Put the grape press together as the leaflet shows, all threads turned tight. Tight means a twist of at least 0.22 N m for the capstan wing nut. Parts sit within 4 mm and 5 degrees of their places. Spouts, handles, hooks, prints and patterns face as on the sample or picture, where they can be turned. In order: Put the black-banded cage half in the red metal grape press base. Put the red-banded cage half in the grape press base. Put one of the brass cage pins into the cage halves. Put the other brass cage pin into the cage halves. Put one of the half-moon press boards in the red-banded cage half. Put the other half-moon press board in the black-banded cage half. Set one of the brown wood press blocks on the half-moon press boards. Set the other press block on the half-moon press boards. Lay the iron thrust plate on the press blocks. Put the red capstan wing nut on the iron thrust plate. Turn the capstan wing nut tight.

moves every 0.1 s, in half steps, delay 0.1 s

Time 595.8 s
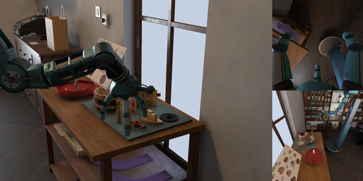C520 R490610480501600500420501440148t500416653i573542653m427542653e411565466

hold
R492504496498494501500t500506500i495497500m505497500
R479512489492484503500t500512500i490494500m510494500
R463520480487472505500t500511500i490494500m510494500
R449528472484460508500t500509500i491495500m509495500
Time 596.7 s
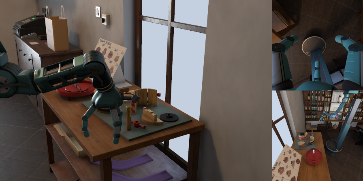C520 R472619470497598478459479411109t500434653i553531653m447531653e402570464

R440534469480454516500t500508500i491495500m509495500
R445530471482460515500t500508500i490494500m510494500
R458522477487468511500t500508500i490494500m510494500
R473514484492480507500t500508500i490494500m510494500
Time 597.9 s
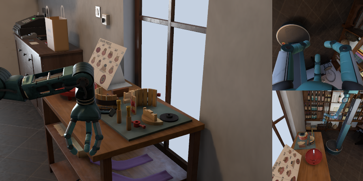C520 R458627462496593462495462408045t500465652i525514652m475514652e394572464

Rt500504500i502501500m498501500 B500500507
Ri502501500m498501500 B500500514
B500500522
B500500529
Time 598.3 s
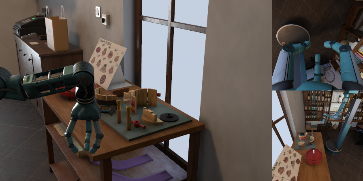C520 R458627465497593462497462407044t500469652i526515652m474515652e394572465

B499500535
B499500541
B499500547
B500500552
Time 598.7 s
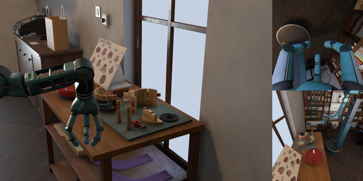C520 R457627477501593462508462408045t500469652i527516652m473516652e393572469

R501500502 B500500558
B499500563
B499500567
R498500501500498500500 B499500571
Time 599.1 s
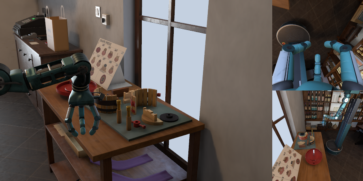C520 R451627496508593463524462411045t500469652i527516652m473516652e390572476

B499500575
B499500578
B499500580
B499500582
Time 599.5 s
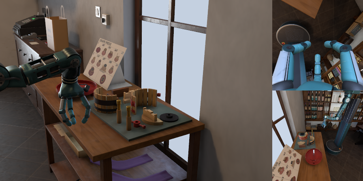C520 R440627517517593466545462419045t500469652i527516652m473516652e385572484

B499500584
B499500585
B499500585
B499500584
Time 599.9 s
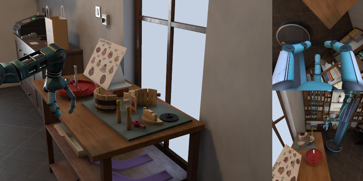C520 R422627538525593471564462433045t500469652i527516652m473516652e377572492

B499500583
B499500581
B499500579
B499500576
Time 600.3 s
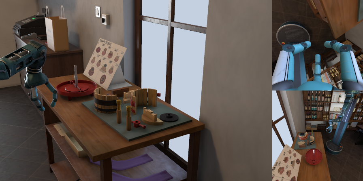C520 R399627552531593478578462451045t500469652i527516652m473516652e367572497

B499500573
B499500569
B499500565
B499500559
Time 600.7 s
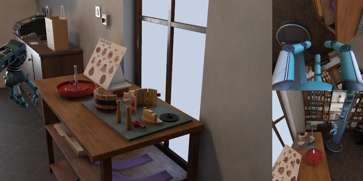C520 R377627560535593486587462469045t500469652i527516652m473516652e358572499

B499500554
B500500549
B500500543
R502500499 B500500537
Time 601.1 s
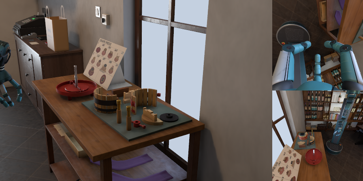C520 R359627563537593492591462485045t500469652i527516652m473516652e349572500

B499500530
B499500524
B500500517
R502500499500502500500 B500500510
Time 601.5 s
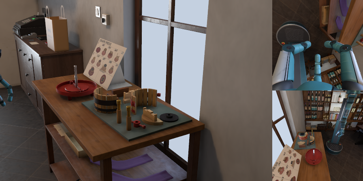C520 R351627563537593495592462491045t500469652i527516652m473516652e347572499

B501500502
R501500502 B506500494
B515500485
B525499475
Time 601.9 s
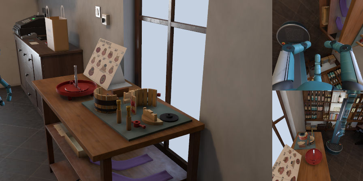C520 R351626564537593495592462490045t500469652i527516652m473516652e346572500

R500502506 B534499466
B542498459
B549498453
B555497448
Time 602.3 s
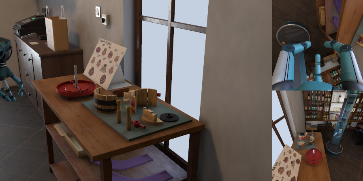C520 R360626580537593490590462480045t500469652i527516652m473516652e348572514

R503502501 B561497443
B565496439
B568496436
B568496435
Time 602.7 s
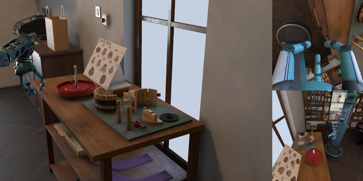C520 R379627603534593484585462465045t500469652i527516652m473516652e354572539

R503500501 B568496435
B567496436
B565496439
B560496443
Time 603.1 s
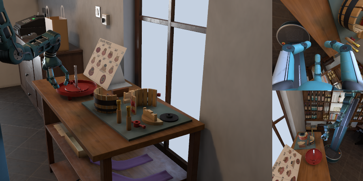C520 R407627626530593477576462447045t500469652i527516652m473516652e371572573

B555497448
B549497455
R499498496 B541498462
B533498469
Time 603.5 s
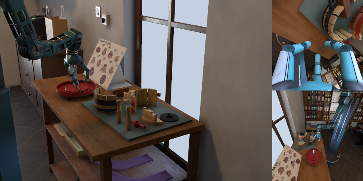C520 R427627637526593473568462437045t500469652i527516652m473516652e382572587

B525499478
R497498497 B516499487
hold
hold
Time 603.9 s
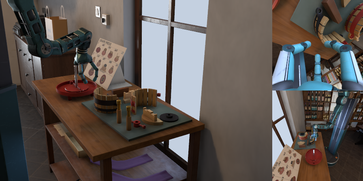C520 R436627641525593471564462433045t500469652i527516652m473516652e390572595

hold
hold
hold
hold
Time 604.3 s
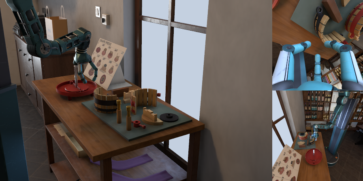C520 R435626641525593472564462433045t500469652i527516652m473516652e390572595

hold
hold
R497498499
hold
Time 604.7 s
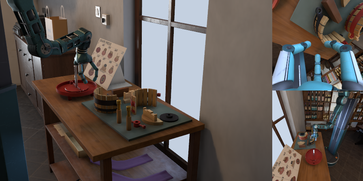C520 R435627641525593471564462433045t500469652i527516652m473516652e390572595

R502502499
R510516492500502500500
R516530486
R521542477500504500500
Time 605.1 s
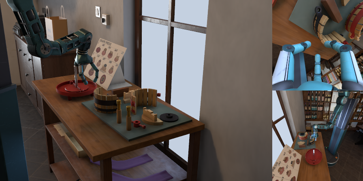C520 R437630639525593471563462433045t500469652i527516652m473516652e390572595

R523550475
R520550478500502500500
R513544484t500502500i498499500m502499500
R511536490t500506498i493496498m507496498
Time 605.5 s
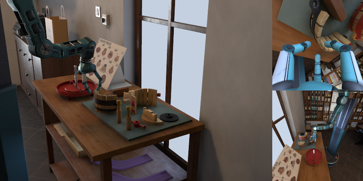C520 R441640634524593471562462431045t500469652i527515652m473515652e392572594

R507528491t500502500i499499500m501499500
R504516494t500506501i496498501m504498501
R501506497t500510501i493496501m507496501
Rt500512500i490494500m510494500
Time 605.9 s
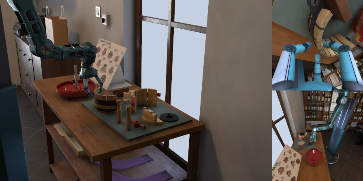C520 R443644633524593471562462431036t500475653i523513652m477513652e392572594

Ri489494500m511494500
Rt500505500i495497500m505497500
Rt500504500i501501499m504498500
Rt500511495i485491491m513493492
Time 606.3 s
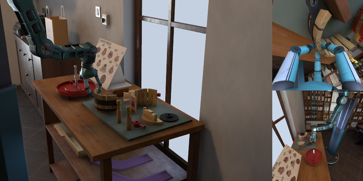C520 R443644633524593471562462431015t500485653i516509654m487507653e392572594

Rt500518489i474485483m522487484
Rt500511493i480489489m513492491
hold
Rt500510494i475486484m515491489
R500494500t500512492i472484481m518490486
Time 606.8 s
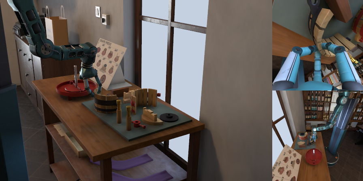C520 R442645633524593471562462431006t500492649i516509653m493504649e392572594

R500468500
R500442504500498500500
R500426528499488498500t500513492i470483479m519489485
R498420554497476497500
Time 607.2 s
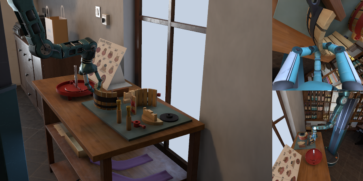C520 R442634635525593472565462434005t500493648i516509653m494504649e392572594

R500426577497464497500t500515490i467481475m522487482
R502440587497456497500t500518488i464479471m525486478
R502454587497452497500t500519486i463479469m526485476
R500466581499450496500t500519487
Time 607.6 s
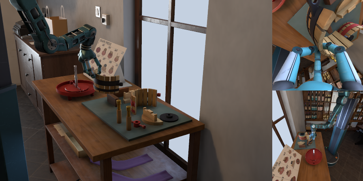C520 R443621653535591479581459458004t500494648i516509653m494503648e397567606

R498478571499448498500
R497488563499448498500
R499494556500448500500
R498498552500448500500
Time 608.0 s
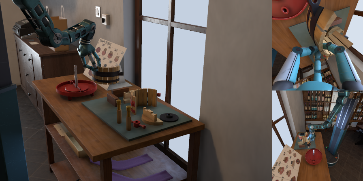C520 R443618666541591491590458488004t500494648i516509653m494503648e399564613

R498500548500448500500
R497500544502448499500
R497498539502448499500
R497498537501448497500
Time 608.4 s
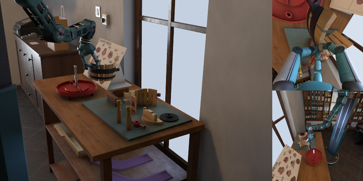C520 R442619677541591507588459524004t500494648i516509653m494503648e400560620

R496494536501448497500
R495494532502448499500
R496492529502448499500
R494492525502448499500
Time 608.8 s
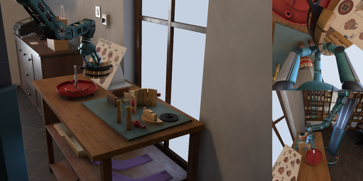C520 R441618685535591523572458556004t500494648i516509653m494503648e401557624

R494488525501448497500
R494484525501448497500
R494482524500448500500
R493480522500448500500
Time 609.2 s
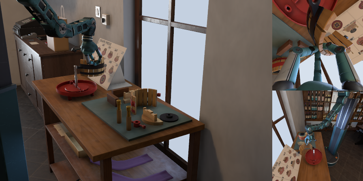C520 R440615692522591536540458581004t500494648i516509653m494503648e402554627

R492478520502448499500
R492478520502448499500
R492474520501448497500
R492472518501448497500
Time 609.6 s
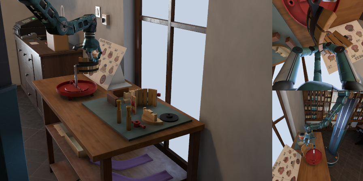C520 R438611696509590542510457590004t500494648i516509653m494503648e403552629

R492472518500448500500
R492470518500448500500
R492468518502448499500
R493468515502450499500
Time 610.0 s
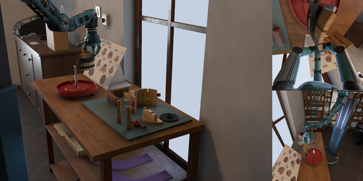C520 R435605701491590542470457585004t500494648i516509653m494503648e404548633

R493470515500454500500
R492474514500458500500
R495480510501470502500
R497488503501482502500
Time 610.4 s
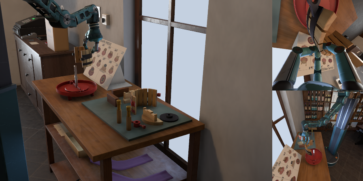C520 R434600703480590538447457573004t500494648i516509653m494503648e405544636

R498492501
R500496500500498500500
hold
hold
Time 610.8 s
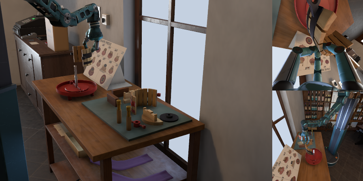C520 R434599704477590536443458571004t500494648i516509653m494503648e406543637

hold
R499502498
R499512498e500514500
R499526498e500530500
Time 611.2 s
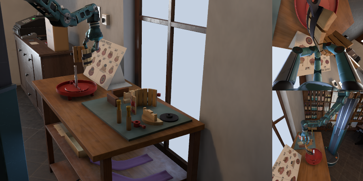C520 R434600704478590536443458571004t500494648i516509653m494503648e406543637

R500540500e501540502
R500548500e500542500
R500548500e500540500
R499540498e500540500
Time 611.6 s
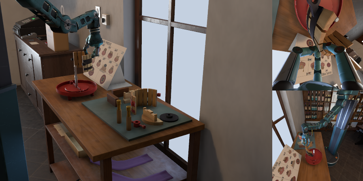C520 R433611704477590536443458571004t500494648i516509653m494503648e406553637

R500536500e500540500
R500538500e500540500
R499536498e500540500
R500534500e502538499
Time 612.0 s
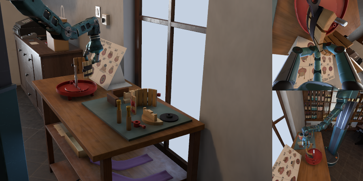C520 R433619704478590536443458571004t500494648i516509653m494503648e406560637

R500536500e502538499
R499536498e502540499
R499528498e502540499
R501516497e503530501
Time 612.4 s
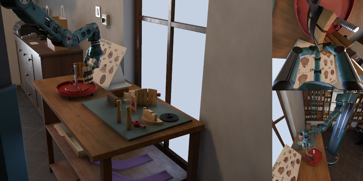C520 R433627704478590536443458571004t500494648i516509653m494503648e406569637

hold
R500496500
hold
hold
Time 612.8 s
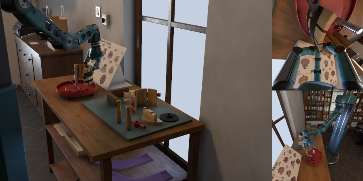C520 R433628704478590536443458571004t500494648i516509653m494503648e406572637

hold
R502502499504500505500
R499508498507500508500
R496520495507500508500
R491532493
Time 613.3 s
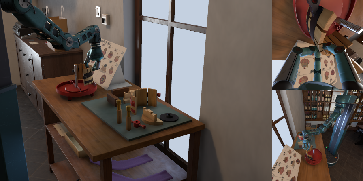C520 R433629704475588539445454569004t500494648i516509653m494503648e406574635

R486536492
R484534491
R486526492
R492514495
